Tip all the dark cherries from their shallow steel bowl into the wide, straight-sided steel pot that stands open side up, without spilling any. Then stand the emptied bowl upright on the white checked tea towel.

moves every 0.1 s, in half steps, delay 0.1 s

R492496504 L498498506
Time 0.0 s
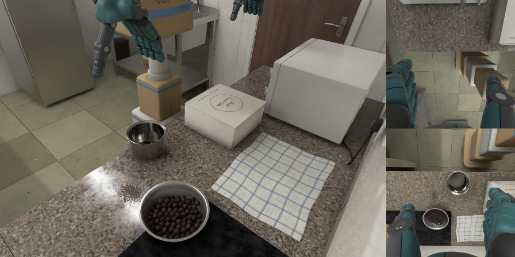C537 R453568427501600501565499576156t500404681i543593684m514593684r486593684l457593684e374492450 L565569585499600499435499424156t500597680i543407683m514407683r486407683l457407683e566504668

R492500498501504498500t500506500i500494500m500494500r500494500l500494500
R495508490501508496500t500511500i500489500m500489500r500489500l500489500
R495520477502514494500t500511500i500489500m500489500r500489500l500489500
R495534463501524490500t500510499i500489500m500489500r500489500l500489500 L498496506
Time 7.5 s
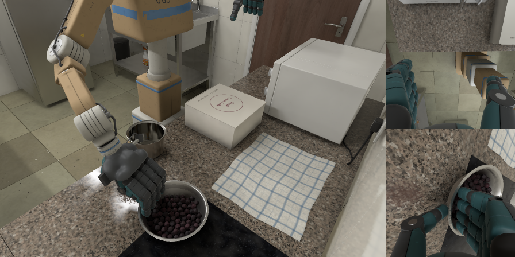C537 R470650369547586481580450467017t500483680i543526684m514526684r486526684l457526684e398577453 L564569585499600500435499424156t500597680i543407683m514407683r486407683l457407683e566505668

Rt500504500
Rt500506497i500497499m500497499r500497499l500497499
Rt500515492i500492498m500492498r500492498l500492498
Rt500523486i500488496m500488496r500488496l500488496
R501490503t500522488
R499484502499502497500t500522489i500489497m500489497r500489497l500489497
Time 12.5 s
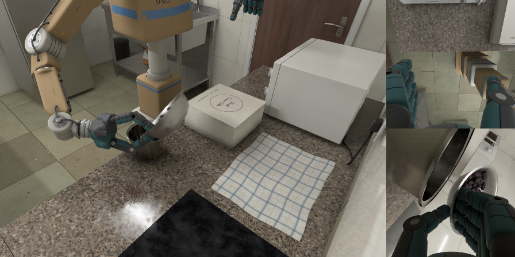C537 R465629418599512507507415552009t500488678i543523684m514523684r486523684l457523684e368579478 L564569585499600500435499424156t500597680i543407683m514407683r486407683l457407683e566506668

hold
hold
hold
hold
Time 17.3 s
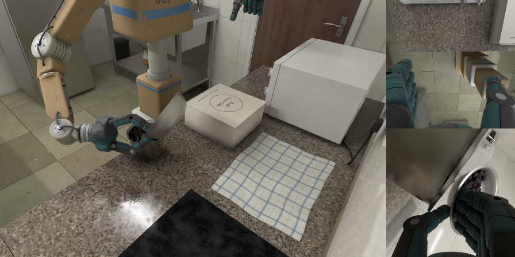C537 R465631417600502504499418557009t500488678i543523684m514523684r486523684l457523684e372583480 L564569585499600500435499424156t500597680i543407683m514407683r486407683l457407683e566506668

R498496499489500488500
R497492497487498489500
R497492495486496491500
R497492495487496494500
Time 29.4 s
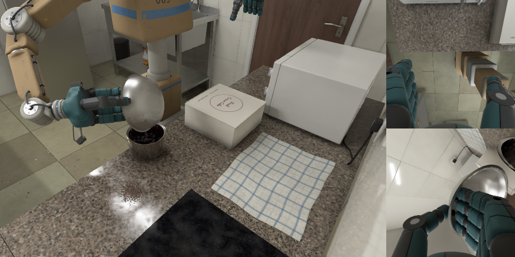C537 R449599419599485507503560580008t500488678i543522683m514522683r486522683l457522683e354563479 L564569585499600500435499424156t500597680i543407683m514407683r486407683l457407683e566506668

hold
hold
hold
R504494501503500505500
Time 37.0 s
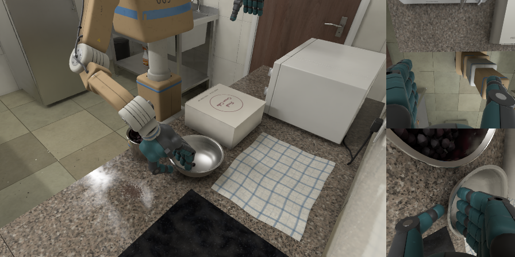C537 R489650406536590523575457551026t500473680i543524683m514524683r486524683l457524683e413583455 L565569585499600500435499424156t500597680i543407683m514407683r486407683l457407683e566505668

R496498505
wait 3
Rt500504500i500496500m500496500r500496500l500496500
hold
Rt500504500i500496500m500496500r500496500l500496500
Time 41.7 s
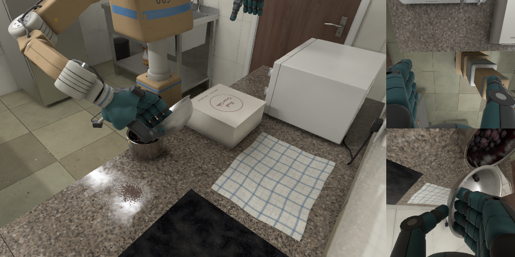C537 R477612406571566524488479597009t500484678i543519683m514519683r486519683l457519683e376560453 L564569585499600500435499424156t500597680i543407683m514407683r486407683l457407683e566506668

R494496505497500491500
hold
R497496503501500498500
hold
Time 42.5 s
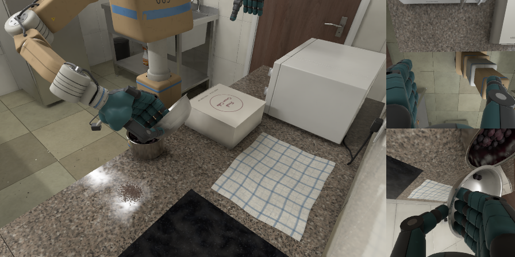C537 R476612406575562522486481597009t500484678i543519683m514519683r486519683l457519683e373559455 L564569585499600500435499424156t500597680i543407683m514407683r486407683l457407683e566506668

R501494504
hold
R501494504
hold
R499496504
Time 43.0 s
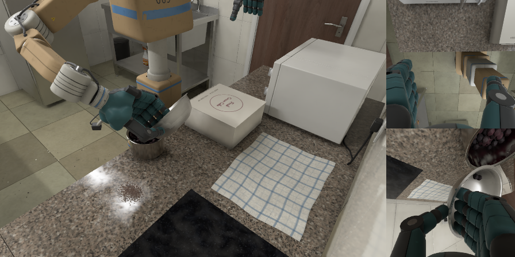C537 R476612407575562522486481597009t500484678i543519683m514519683r486519683l457519683e373559455 L564569585499600500435499424156t500597680i543407683m514407683r486407683l457407683e566506668

hold
R496496505499500496500
R494496506498500493500
R489498507497500489500
R487498508495500484500
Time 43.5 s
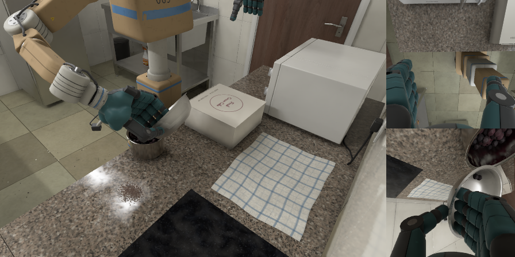C537 R476612407576561522486483597009t500484678i543519683m514519683r486519683l457519683e372559456 L564569585499600500435499424156t500597680i543407683m514407683r486407683l457407683e566506668

R484500510493498481500
R484500510493498481500
R486500510493498481500
R486500512493498481500
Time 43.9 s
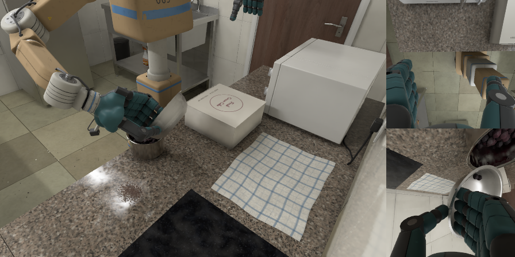C537 R473613408584551520483489598009t500484678i543519683m514519683r486519683l457519683e367559459 L564569585499600500435499424156t500597680i543407683m514407683r486407683l457407683e566506668

R484498512491500481500
R482494511490502480500
R482492511490502480500
R484492512490500480500t500518493i500487495
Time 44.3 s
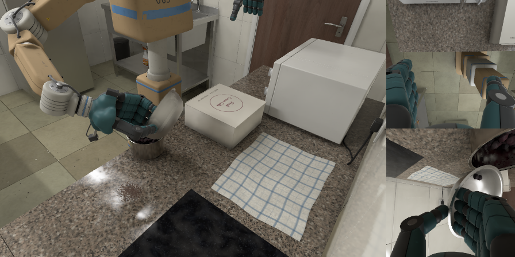C537 R470613410590540516483499598009t500484678i543519683m514519683r486519683l457519683e364560464 L564569585499600500435499424156t500597680i543407683m514407683r486407683l457407683e566506668

R484494512492500479500
R484494512492502479500
R484492512490502480500
R482490511490502480500
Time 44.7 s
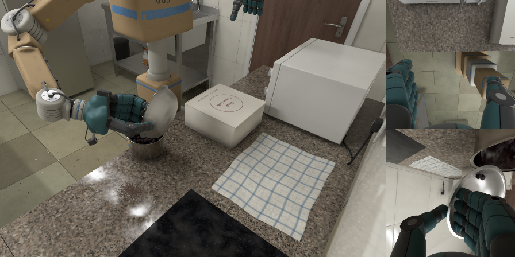C537 R466612411596526513484509598010t500483679i543518683m514518683r486518683l457518683e361562468 L564569585499600500435499424156t500597680i543407683m514407683r486407683l457407683e566506668

R482490511491504481500
R482490511491504481500
R481492513490504480500
R481492513490502480500
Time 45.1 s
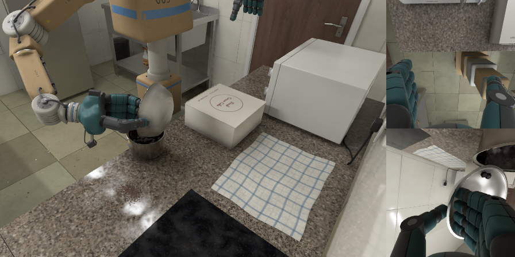C537 R462610413599512508489519598010t500483679i543518683m514518683r486518683l457518683e359565472 L564569585499600500435499424156t500597680i543407683m514407683r486407683l457407683e566506668

R481492513490502480500
R481490513490502480500
R481486513485502481500
R479480514480502483500
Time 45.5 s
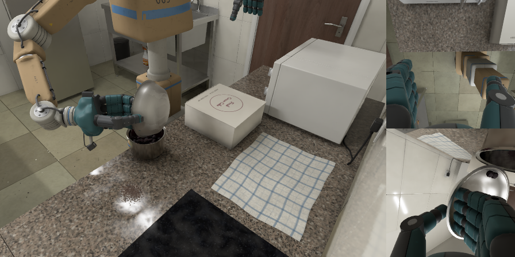C537 R458609415600498506495529596010t500482679i543518683m514518683r486518683l457518683e360569476 L564569585499600500435499424156t500597680i543407683m514407683r486407683l457407683e566506668

R478470518475504486500
R479464521473506487500
R481468519474506490500t500521491
R484472518475506492500
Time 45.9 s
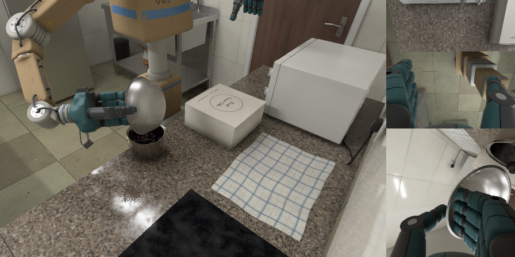C537 R453603418599488503503546589010t500482679i543518682m514518682r486518682l457518682e356567479 L564569585499600500435499424156t500597680i543407683m514407683r486407683l457407683e566506668

R489478515481504494500
R493486510489502494500
R496492507
hold
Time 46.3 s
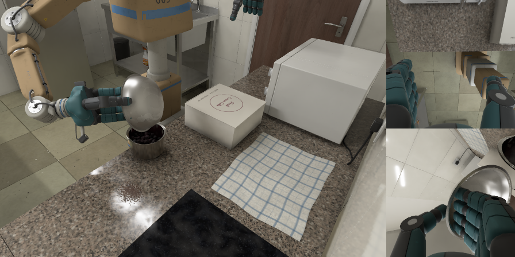C537 R450599420599484502508559581010t500482679i543518682m514518682r486518682l457518682e353564481 L564569585499600500435499424156t500597680i543407683m514407683r486407683l457407683e566506668

hold
hold
R504494501503502505500
R509494499505502512500
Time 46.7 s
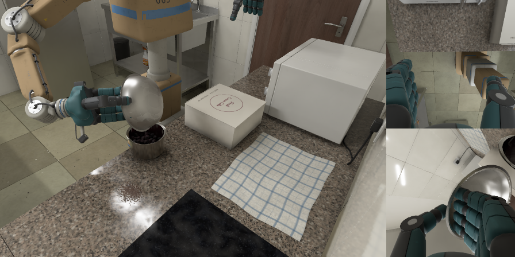C537 R450599420599484501508559581010t500482679i543518682m514518682r486518682l457518682e353564481 L564569585499600500435499424156t500597680i543407683m514407683r486407683l457407683e566506668

R518494495509500519500
R530498493513500525500
R538502487519500527500
R543506484523500526500
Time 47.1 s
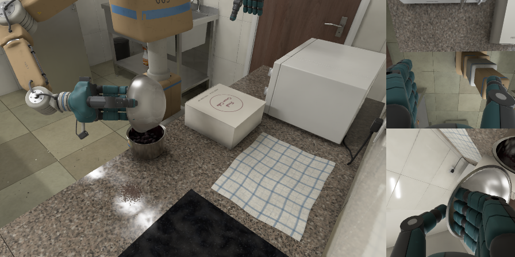C537 R455600419600500500499553585010t500482679i543518682m514518682r486518682l457518682e350556478 L564569585499600500435499424156t500597680i543407683m514407683r486407683l457407683e566506668

R546508481524502522500
R547510483525504520500
R545510485526504519500
R545510485524504518500
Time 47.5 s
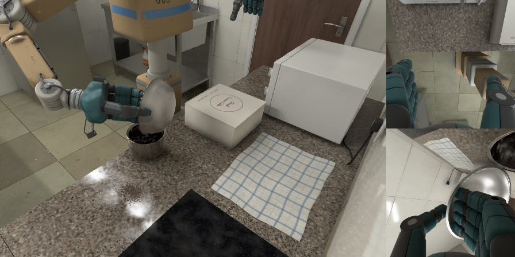C537 R466603414598518501493535593010t500482679i543518682m514518682r486518682l457518682e353554473 L565569585499600500435499424156t500597680i543407683m514407683r486407683l457407683e566506668

R543510484522504515500
R542510486523504514500
R542512486523506514500
R543512489523508514500
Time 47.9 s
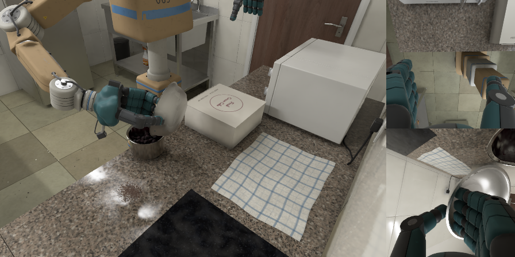C537 R476607410596529503492517598010t500482679i543518682m514518682r486518682l457518682e359560468 L564569585499600500435499424156t500597680i543407683m514407683r486407683l457407683e566506668

R545512489523508514500
R546512487525508514500
R548514486527510515500
R552518487527510515500
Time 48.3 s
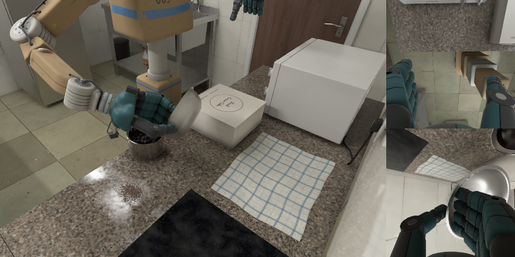C537 R487611407592538504496498600010t500482679i543518682m514518682r486518682l457518682e368567465 L564569585499600500435499424156t500597680i543407683m514407683r486407683l457407683e566506668

R557518486527512513500
R557518486529514515500
R558518489531514516500
R557518491531516516500
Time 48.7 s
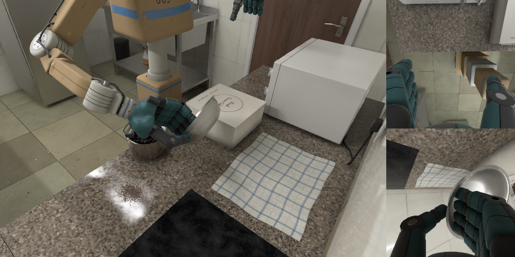C537 R500616404588548506506477597010t500482679i543518682m514518682r486518682l457518682e382576461 L565569585499600500435499424156t500597680i543407683m514407683r486407683l457407683e566506668

R555518492529518515500
R555518492527518515500
R554518494527518515500
R554516496527520515500
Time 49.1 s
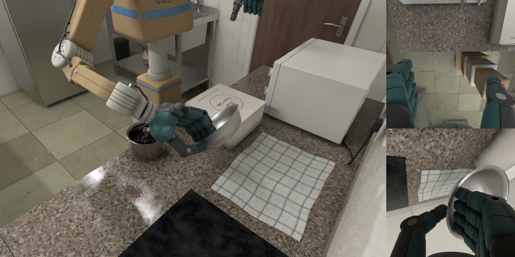C537 R513622401582557506522459588010t500482679i543518682m514518682r486518682l457518682e398582458 L565569585499600500435499424156t500597680i543407683m514407683r486407683l457407683e566505668

R553514498525522514500
R551514497523522514500
R549512499522522515500
R548512501522522515500
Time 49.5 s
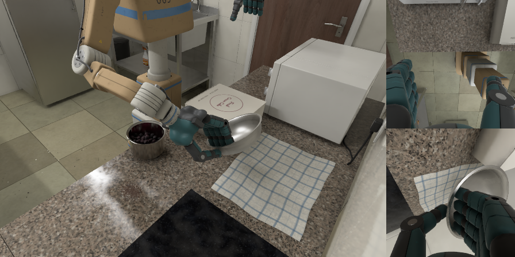C537 R525626400575565506541447574010t500482679i543518682m514518682r486518682l457518682e414585457 L565569585499600500435499424156t500597680i543407683m514407683r486407683l457407683e566505668

R547510502522524515500
R547510504520526517500
R545510504518524516500
R542510505518524516500
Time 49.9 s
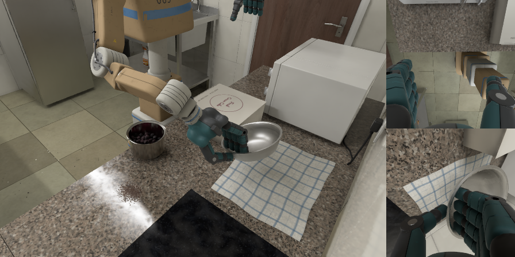C537 R536630400567574504560443556010t500482679i543518682m514518682r486518682l457518682e429585456 L565569585499600500435499424156t500597680i543407683m514407683r486407683l457407683e566505668

R542508505517526518500
R542508507515526517500
R539508508515526517500
R535508509513526519500
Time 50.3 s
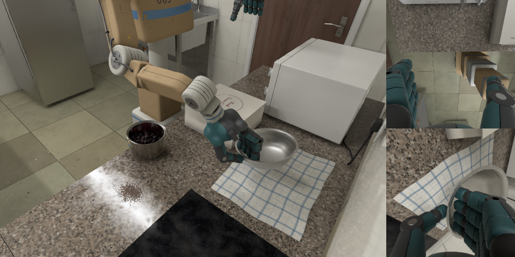C537 R546633401556583502577447535009t500482679i543518682m514518682r486518682l457518682e445583457 L565569585499600500435499424156t500597680i543407683m514407683r486407683l457407683e566505668

R535508509511526518500
R532512512511526518500
R530514512510526520500
R527520513509526518500
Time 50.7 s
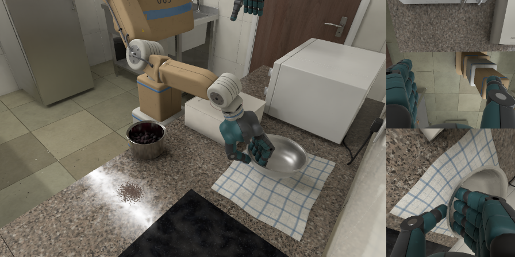C537 R554637403543590501590458513009t500482679i543518682m514518682r486518682l457518682e459577458 L565569585499600500435499424156t500597680i543407683m514407683r486407683l457407683e566505668

R520532510503520509500
R513544506499512502500
R503538503
R497524501
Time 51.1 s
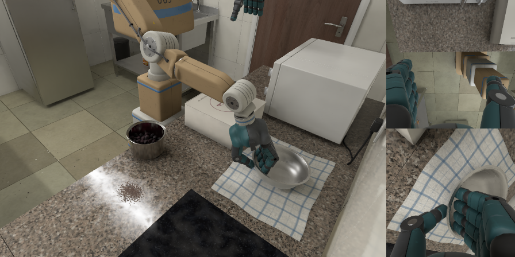C537 R559646405536593499593464499009t500482679i543518682m514518682r486518682l457518682e471570460 L565569585499600500435499424156t500597680i543407683m514407683r486407683l457407683e566505668

R494512500
R493504502
R495500503
hold
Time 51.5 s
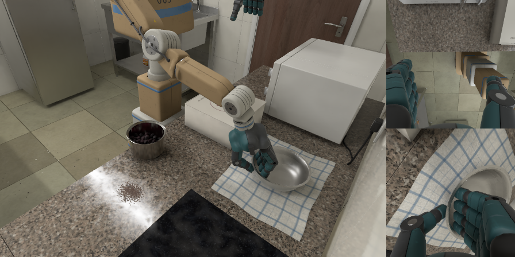C537 R559649405537593498593463500009t500482679i543518682m514518682r486518682l457518682e473569460 L565569585499600500435499424156t500597680i543407683m514407683r486407683l457407683e566504668

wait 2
Rt500516494i500492497m500494498r500494498l500492497
Rt500505498i500497499m500498499r500498499l500497499
Rt500499500i500501500m500501500r500501500l500501500
Rt500499500
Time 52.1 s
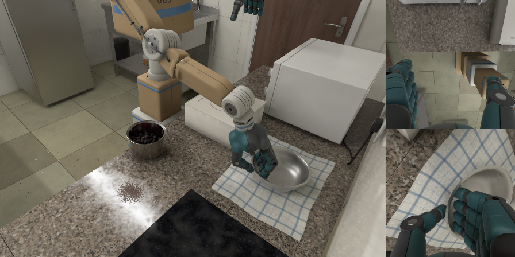C537 R559649405537593498593463500010t500482680i543518682m514518682r486518682l457518682e473568460 L565569585499600500435499424156t500597680i543407683m514407683r486407683l457407683e566505668

Rt500498500i500502500m500502500r500502500l500502500
Rt500498500i500503500m500502500r500502500l500503500
Rt500493500i500506500m500506500r500506500l500507500
Rt500485499i500514500m500512500r500512500l500514500
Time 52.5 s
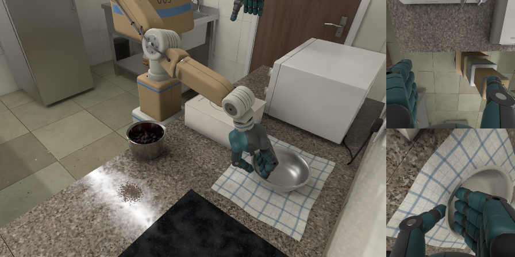C537 R559649405537593498593463500015t500479680i543520683m514520683r486520683l457520683e473568460 L565569585499600500435499424156t500597680i543407683m514407683r486407683l457407683e566505668

Rt500483500i500516501m500514501r500514501l500515501
Ri500511501m500510501r500510501l500510501
Ri500505501
hold
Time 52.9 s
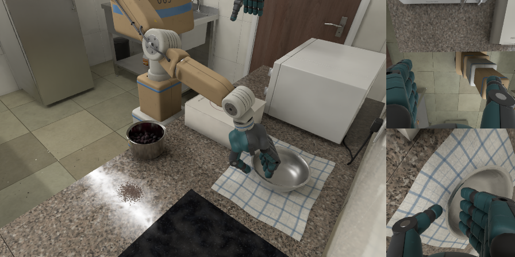C537 R559649405537593498593463500042t500466680i543533683m514533683r486533683l457533683e473568460 L565569585499600500435499424156t500597680i543407683m514407683r486407683l457407683e566505668

Ri500501500
R492490504
R491482503
R487470502
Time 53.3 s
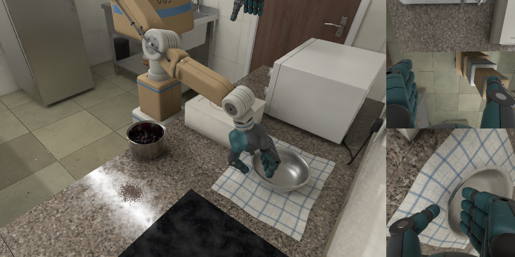C537 R559649405537593498593463500047t500462680i543534684m514534684r486534684l457534684e473569460 L565569585499600500435499424156t500597680i543407683m514407683r486407683l457407683e566505668

R486454504
R484430503
R485408502
R487406502
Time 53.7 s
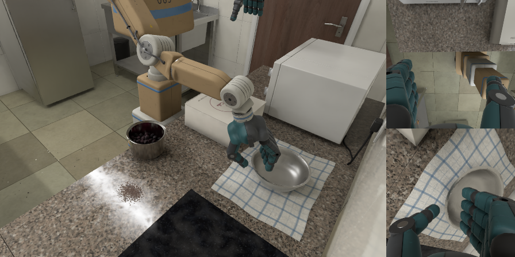C537 R557639405537593498593463500047t500462680i543535684m514535684r486535684l457535684e467574460 L565569585499600500435499424156t500597680i543407683m514407683r486407683l457407683e566505668

R491416503
R494438500
R498460499
R498480499
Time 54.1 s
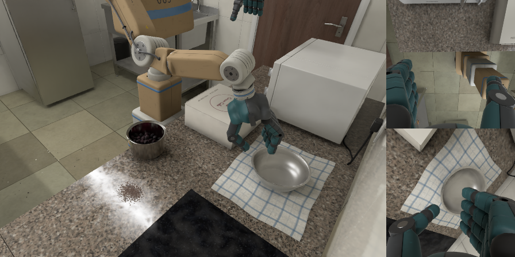C537 R555622405537593498593463500047t500462680i543535684m514535684r486535684l457535684e464573457 L565569585499600500435499424156t500597680i543407683m514407683r486407683l457407683e566505668

hold
hold
R496496501500502500500
hold
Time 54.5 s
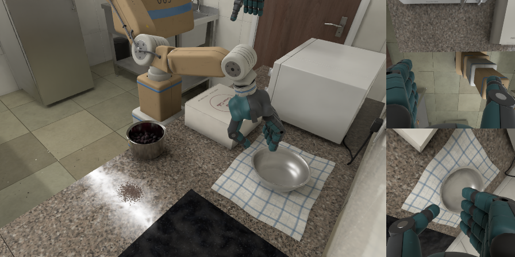C537 R555620405536593498593463500047t500462680i543535684m514535684r486535684l457535684e465572457 L565569585499600500435499424156t500597680i543407683m514407683r486407683l457407683e566505668

R496498501500500500500
R496498501
hold
hold
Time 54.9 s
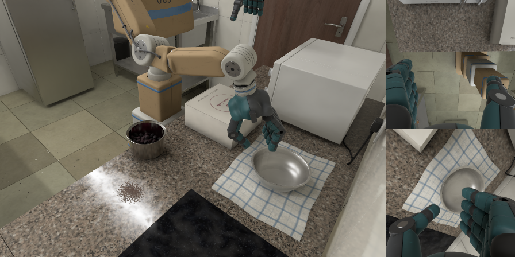C537 R555620405536593498593464499047t500462680i543535684m514535684r486535684l457535684e465572457 L565569585499600500435499424156t500597680i543407683m514407683r486407683l457407683e566505668

hold
hold
hold
hold
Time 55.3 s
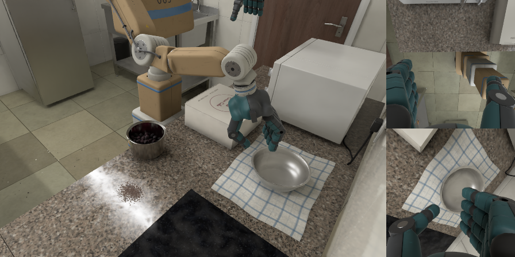C537 R555620405536593498593464499047t500462680i543535684m514535684r486535684l457535684e465572457 L565569585499600500435499424156t500597680i543407683m514407683r486407683l457407683e566505668

hold
hold
hold
hold
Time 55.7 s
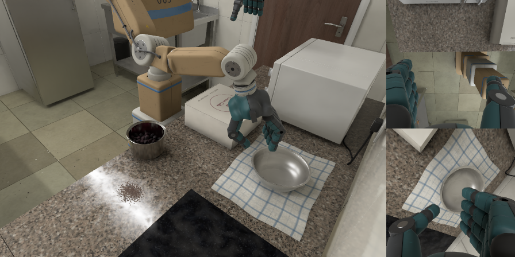C537 R555620405536593498593464499047t500462680i543535684m514535684r486535684l457535684e465572457 L565569585499600500435499424156t500597680i543407683m514407683r486407683l457407683e566505668

done
